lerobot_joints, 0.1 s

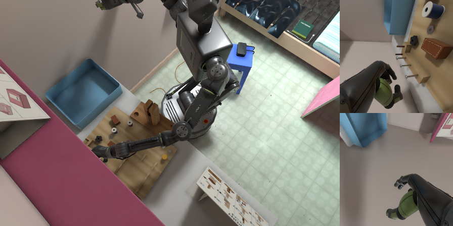R joints 137 59 -99 130 62 -116 14, 392 -360 460, 10 -89 -44, 98 17 -11, 66, tips 15 6 125, 24 87 126, 6 88 126, -10 40 66, -21 39 60. L joints 69 33 -67 46 85 -30 -76, 755 310 112, 63 32 -71, -48 88 -3, 6, tips 17 -32 107, 18 -62 108, 6 -43 74, -10 -40 66, -22 -39 59. Torso joints 405. Base. Camera 473 614 1261, -15 -33 -93, -92 40 1
{"right_j1.pos": 137.2, "right_j2.pos": 58.5, "right_j3.pos": -99.0, "right_j4.pos": 129.6, "right_j5.pos": 62.2, "right_j6.pos": -115.7, "right_j7.pos": 13.5, "right_grip.pos": 69, "right_thumb_x.pos": 15.0, "right_thumb_y.pos": 6.0, "right_thumb_z.pos": 124.6, "right_index_x.pos": 23.9, "right_index_y.pos": 87.3, "right_index_z.pos": 125.7, "right_middle_x.pos": 6.5, "right_middle_y.pos": 87.6, "right_middle_z.pos": 125.7, "right_ring_x.pos": -9.8, "right_ring_y.pos": 40.2, "right_ring_z.pos": 65.8, "right_little_x.pos": -21.5, "right_little_y.pos": 38.8, "right_little_z.pos": 59.8, "left_j1.pos": 68.6, "left_j2.pos": 33.2, "left_j3.pos": -66.6, "left_j4.pos": 46.2, "left_j5.pos": 84.7, "left_j6.pos": -30.1, "left_j7.pos": -75.6, "left_grip.pos": 7, "left_thumb_x.pos": 17.4, "left_thumb_y.pos": -31.5, "left_thumb_z.pos": 106.7, "left_index_x.pos": 17.8, "left_index_y.pos": -62.1, "left_index_z.pos": 108.0, "left_middle_x.pos": 6.5, "left_middle_y.pos": -43.4, "left_middle_z.pos": 74.1, "left_ring_x.pos": -9.7, "left_ring_y.pos": -39.7, "left_ring_z.pos": 66.5, "left_little_x.pos": -21.6, "left_little_y.pos": -38.6, "left_little_z.pos": 59.3, "t1.pos": 405.4, "forward.pos": 0.0, "left.pos": 0.0, "turn_left.pos": 0.0}

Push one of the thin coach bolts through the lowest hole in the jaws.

{"right_j1.pos": 137.2, "right_j2.pos": 58.5, "right_j3.pos": -99.0, "right_j4.pos": 129.6, "right_j5.pos": 62.2, "right_j6.pos": -115.7, "right_j7.pos": 13.5, "right_grip.pos": 69, "right_thumb_x.pos": 15.0, "right_thumb_y.pos": 6.2, "right_thumb_z.pos": 124.6, "right_index_x.pos": 23.9, "right_index_y.pos": 87.3, "right_index_z.pos": 125.7, "right_middle_x.pos": 6.4, "right_middle_y.pos": 88.5, "right_middle_z.pos": 125.6, "right_ring_x.pos": -9.8, "right_ring_y.pos": 40.1, "right_ring_z.pos": 65.7, "right_little_x.pos": -21.3, "right_little_y.pos": 38.8, "right_little_z.pos": 59.8, "left_j1.pos": 65.6, "left_j2.pos": 34.7, "left_j3.pos": -70.4, "left_j4.pos": 50.2, "left_j5.pos": 80.8, "left_j6.pos": -19.7, "left_j7.pos": -75.8, "left_grip.pos": 6, "left_thumb_x.pos": 17.4, "left_thumb_y.pos": -31.9, "left_thumb_z.pos": 107.1, "left_index_x.pos": 17.2, "left_index_y.pos": -62.4, "left_index_z.pos": 108.1, "left_middle_x.pos": 6.4, "left_middle_y.pos": -43.7, "left_middle_z.pos": 74.8, "left_ring_x.pos": -9.8, "left_ring_y.pos": -39.5, "left_ring_z.pos": 65.9, "left_little_x.pos": -21.4, "left_little_y.pos": -38.6, "left_little_z.pos": 59.3, "t1.pos": 405.1, "forward.pos": 0.0, "left.pos": 0.1, "turn_left.pos": 0.0}
